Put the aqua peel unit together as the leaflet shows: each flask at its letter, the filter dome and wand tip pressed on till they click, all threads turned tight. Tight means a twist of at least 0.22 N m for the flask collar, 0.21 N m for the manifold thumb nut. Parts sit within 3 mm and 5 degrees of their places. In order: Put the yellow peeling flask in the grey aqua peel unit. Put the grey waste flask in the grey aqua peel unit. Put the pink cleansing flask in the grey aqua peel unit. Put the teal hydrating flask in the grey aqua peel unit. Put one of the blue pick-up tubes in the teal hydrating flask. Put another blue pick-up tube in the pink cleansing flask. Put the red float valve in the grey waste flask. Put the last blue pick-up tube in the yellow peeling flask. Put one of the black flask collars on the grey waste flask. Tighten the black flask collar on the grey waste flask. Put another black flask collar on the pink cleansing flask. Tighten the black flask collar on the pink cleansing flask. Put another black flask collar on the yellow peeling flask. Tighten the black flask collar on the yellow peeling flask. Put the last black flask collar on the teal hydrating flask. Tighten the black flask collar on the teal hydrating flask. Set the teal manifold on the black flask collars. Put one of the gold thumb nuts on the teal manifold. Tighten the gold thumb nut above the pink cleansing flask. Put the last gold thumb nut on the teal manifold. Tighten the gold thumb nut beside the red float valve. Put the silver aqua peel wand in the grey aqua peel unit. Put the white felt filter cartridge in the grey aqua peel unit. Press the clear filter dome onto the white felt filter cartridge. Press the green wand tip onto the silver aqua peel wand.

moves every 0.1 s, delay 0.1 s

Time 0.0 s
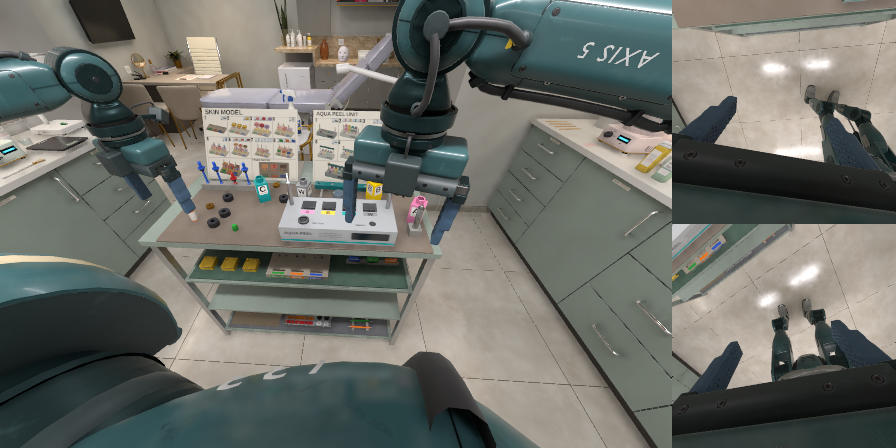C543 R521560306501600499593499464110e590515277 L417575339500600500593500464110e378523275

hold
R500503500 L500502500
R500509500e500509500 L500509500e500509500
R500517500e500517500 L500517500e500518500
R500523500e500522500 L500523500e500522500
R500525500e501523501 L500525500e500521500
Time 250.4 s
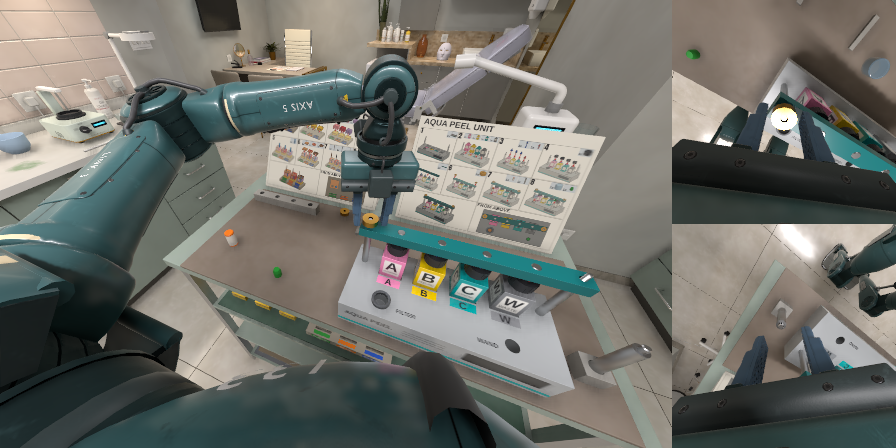C543 R612569271500600499412500452043e633535202 L517576326499600500600501508039e444532330

L500500500500447500500
L500500500500451500481e499492499
L500500500500470500500
L500500500500489500500
hold
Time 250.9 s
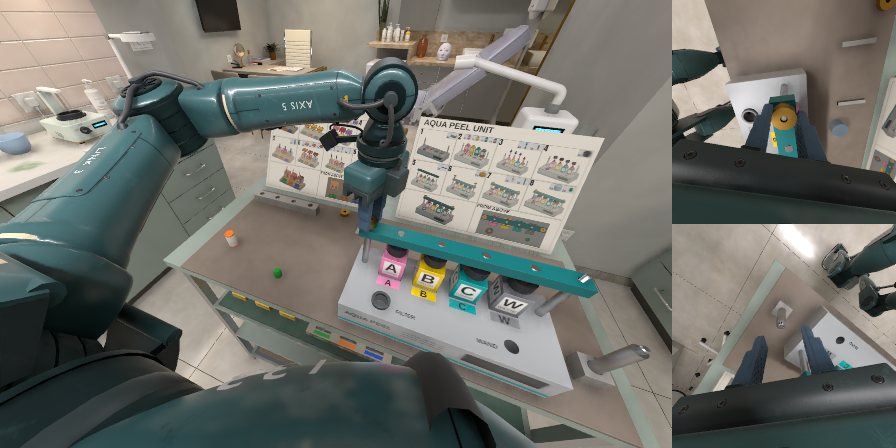C543 R612570271500600499412500452043e634535202 L517576326499600500566501575028e443530330

L500500500500504500500
L500500500500525500500
L500500500500546500490
L500500500500556500500
L500500500500557500500
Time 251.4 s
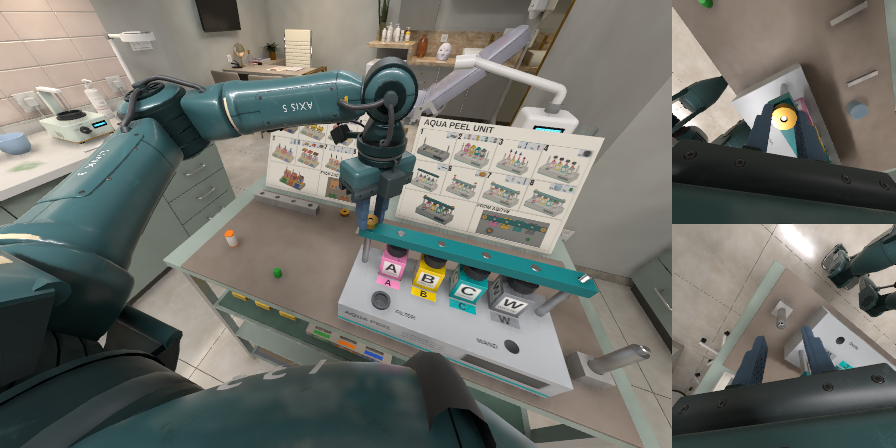C543 R612570271500600499412500452043e633535202 L517576326499600500592501539027e444532330

L500500500500550500500
L500500500500541500500
L500500500500532500500
L500500500500526500500e499500500
L500500500500520500500
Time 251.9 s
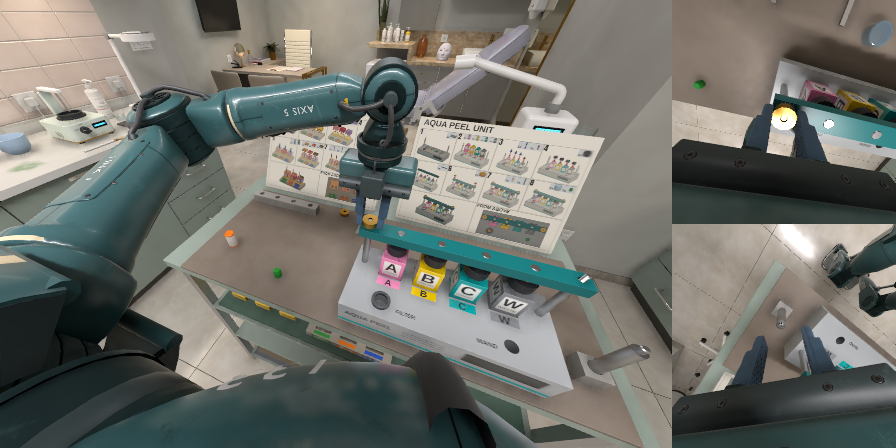C543 R612570271500600499412500452043e633535202 L518576326499600500594502466027e444534331

L500500500500515500500
L500500500500509500500
hold
hold
L500500500500501500514
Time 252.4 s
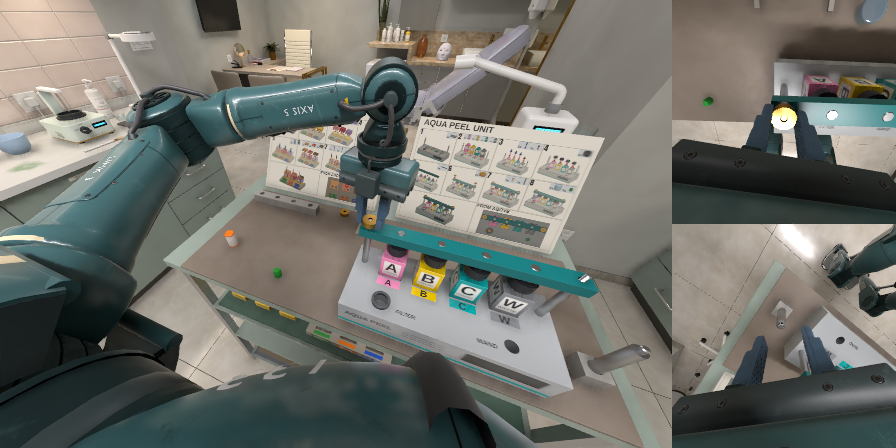C543 R612570271500600499412500452043e633535202 L518576326499600500584501446027e444534331

hold
hold
hold
L500499500
L499490501499495500500
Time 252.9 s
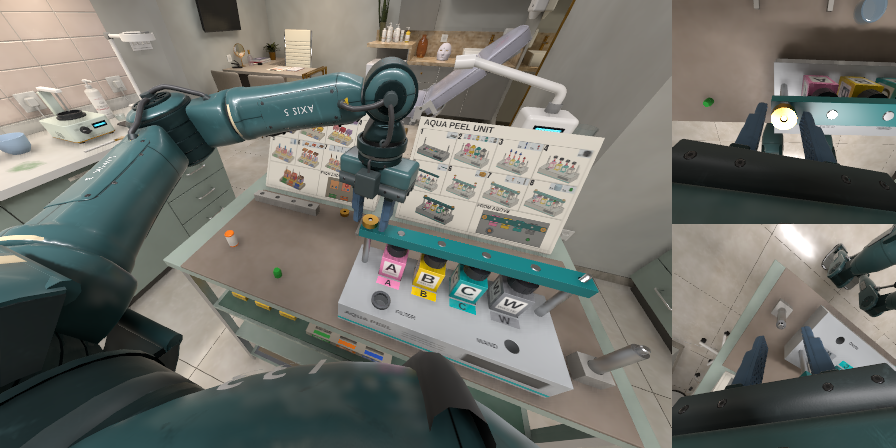C543 R612570271500600499412500452043e633535202 L518576326499600500584501445041e444534331

L499482506500488500500
L496487524500474500500
L494499542500461500503
L492513551500455500500
L492523550500453500500
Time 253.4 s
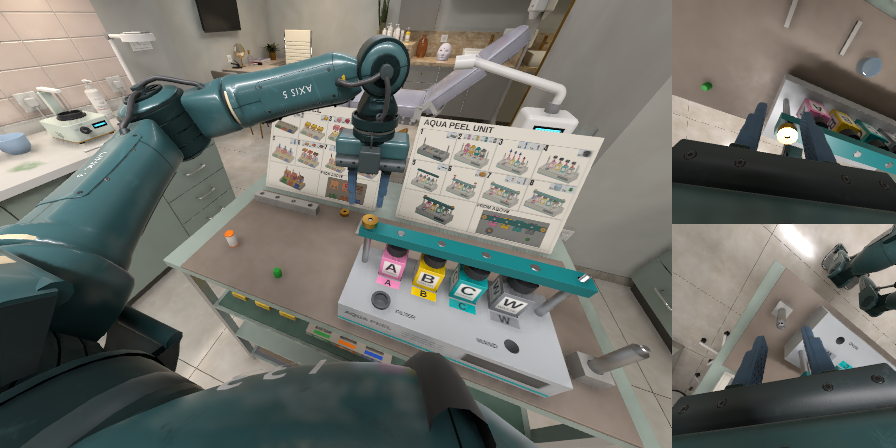C543 R612570271500600499412500452043e634535202 L516572338499600500599501488044e443532330

L492528549500452500500
L492531548501453500500
L492533547501453500500e507511502
L493535546501453500500e512511502
L493537545501453500500
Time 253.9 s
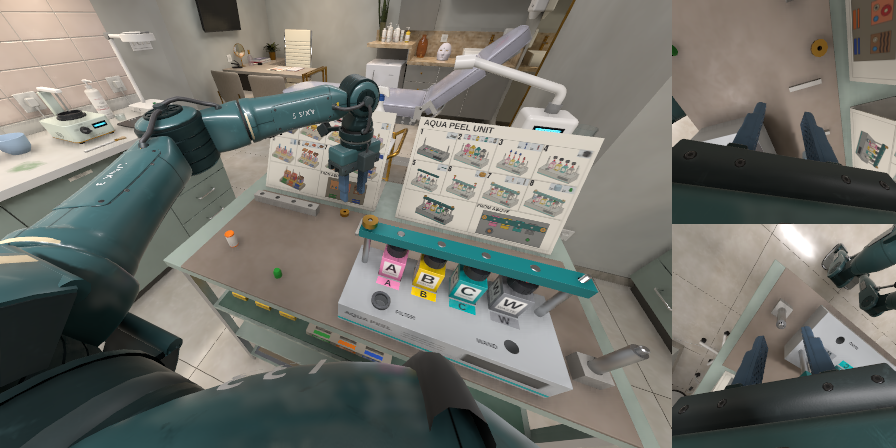C543 R612570271500600500412500452043e634535202 L512588364499600499572502569044e444538331

L494539542501453500500
L495543537501453500500
L495545530501456500500
L497538518501468500500
L500528507501482500500
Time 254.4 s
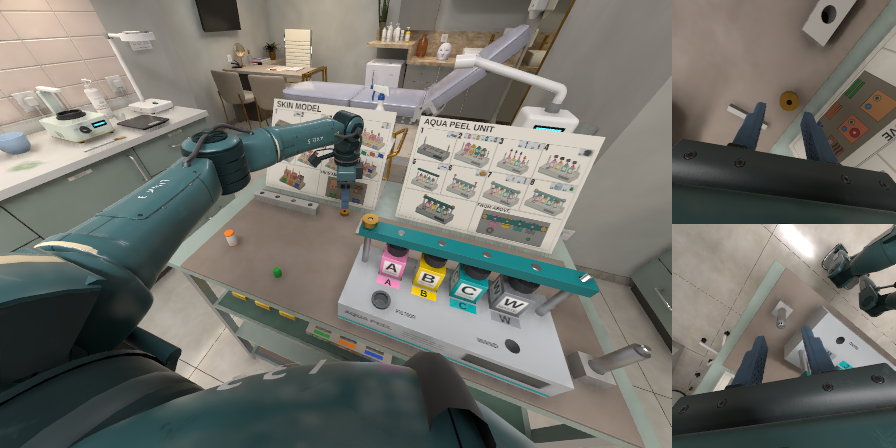C543 R612570271500600499412500452043e633535202 L509607382499600499503501600044e455547331

L501515502501492500500
hold
hold
hold
L501504500
L502508500
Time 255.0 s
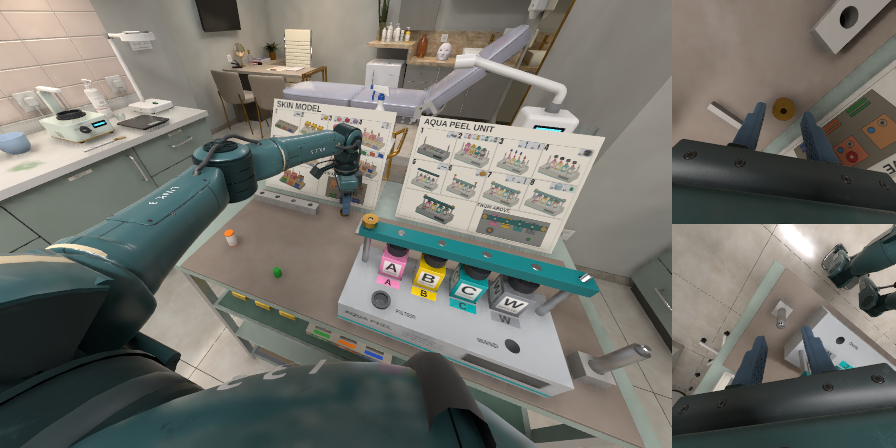C543 R612570271500600499412500452043e633535202 L509615384499600500486500599044e457551331

L501511499
L500511500
L500509500
L500505500
L500502500
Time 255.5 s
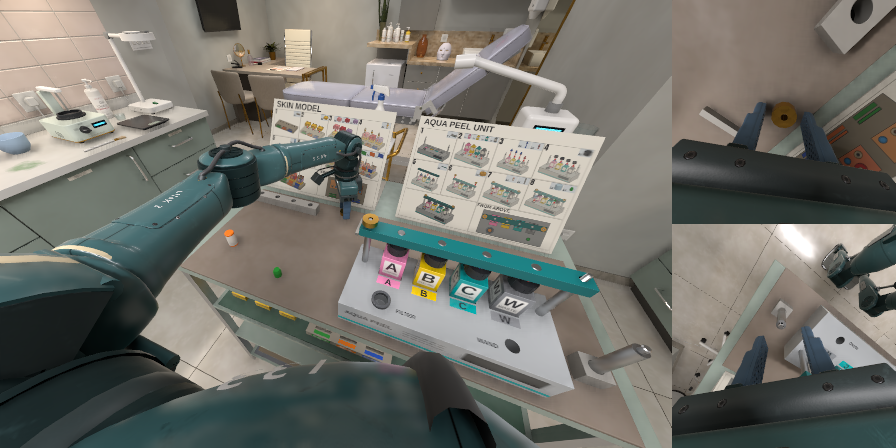C543 R612570271500600499412500452043e634535202 L509619384499600500486500599044e459553330

hold
L500500500500500500476
hold
hold
hold
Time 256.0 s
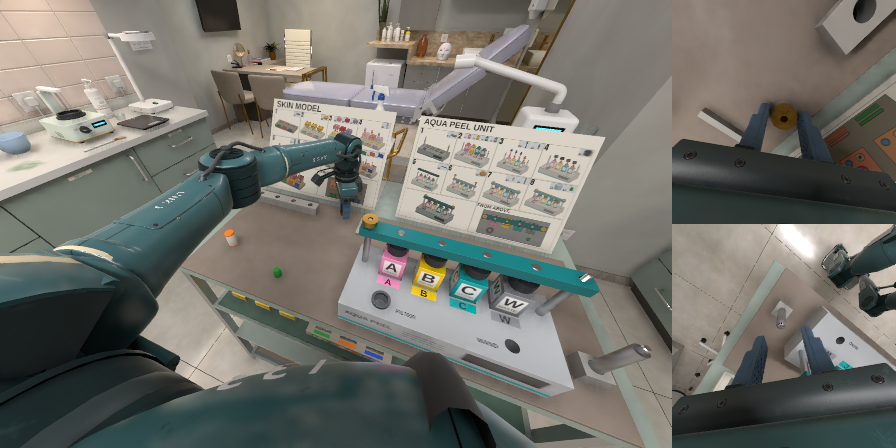C543 R612570271500600499412500452043e633535202 L509620384499600500486500599031e459554330

hold
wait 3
L504491496500496500500
L509480489500490500500
L518472477500481500500
L525469466499473500500
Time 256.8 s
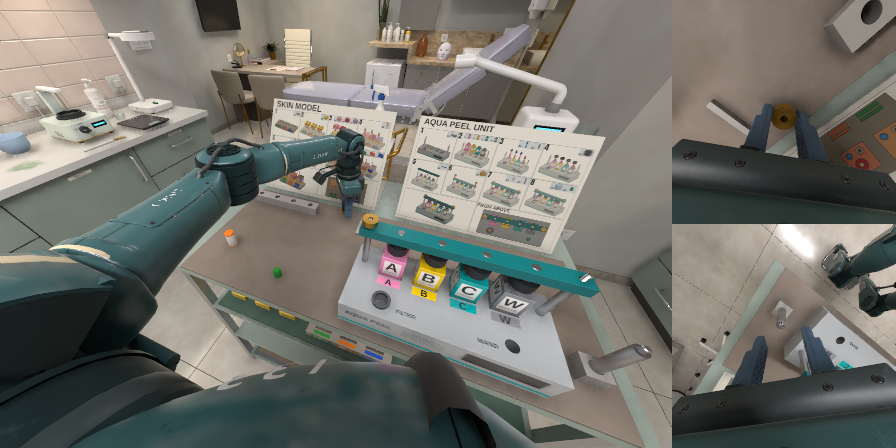C543 R612570271500600499412500452043e633535202 L511616382499600500479500598029e457551330

L531468460499470500500
L532469459499468500500
L532469458500468500500
L532469458500468500500
L533470458499468500500
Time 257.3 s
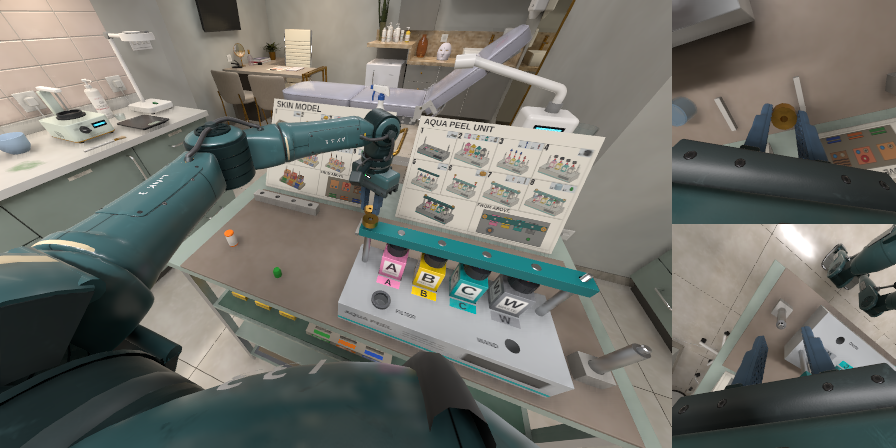C543 R612570271500600499412500452043e634535202 L526599362499600500431499572029e458544331

L533471458499468500500
L532471458499467500500
L532471457499467500500
L533471457500468500500
L533472457500468500500
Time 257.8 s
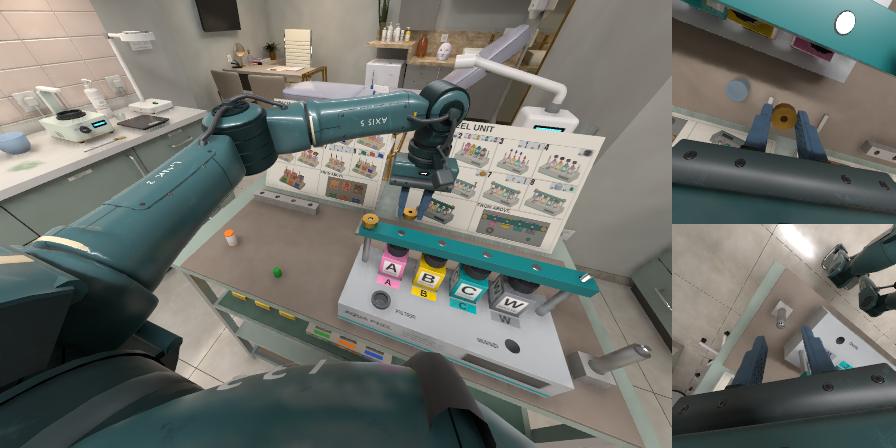C543 R612570271500600499412500452043e634535202 L544583339499600500402499520029e470536328

L533473458500468500500
L533473457499468500500
L534475456500468500500
L532480458500469500500
L525490467500475500500
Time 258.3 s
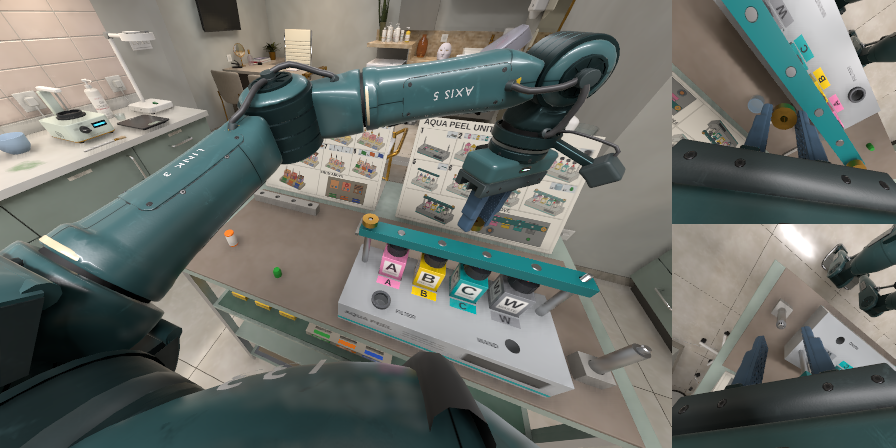C543 R612570271500600499412500452043e634535202 L562569316499600501408499462029e488526319

L517499478500483500500
L509502489500491499500
hold
hold
hold
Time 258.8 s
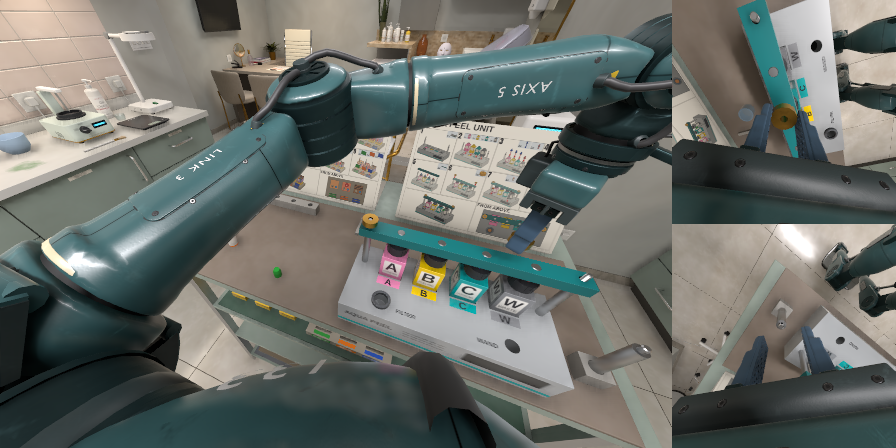C543 R612570271500600499412500452043e633535202 L570567305499600501422500438029e496524313

hold
B500496500
B500489500
B500481500
L502500499500500501500 B500474500
